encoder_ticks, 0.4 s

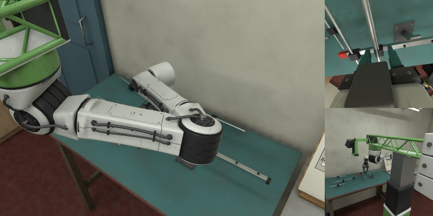R joints 70 83 -107 137 73 -83 69, 702 -64 931, 0 0 -100, -1 -100 0, 50. Torso joints 457. Base. Camera 124 -540 1656, 58 49 -65, 60 -80 -5
2842,2995,831,3604,2876,1099,2838,50,457,0,0,2048

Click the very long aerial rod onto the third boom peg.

2843,3067,952,3622,3012,1069,2859,50,456,0,0,2048
